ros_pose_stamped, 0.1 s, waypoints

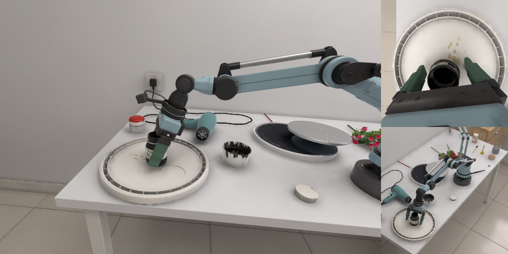R 475 454 797, 21 33 -92, 86 -52 1, 94. Camera 64 701 1085, 67 -63 -40, -66 -75 6
pose: {position: {x: 0.4753, y: 0.4535, z: 0.7974}, orientation: {x: -0.854, y: -0.482, z: -0.174, w: 0.094}}
gripper: {position: 0.0935}

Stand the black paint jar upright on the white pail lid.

pose: {position: {x: 0.4713, y: 0.4474, z: 0.8141}, orientation: {x: -0.853, y: -0.482, z: -0.174, w: 0.094}}
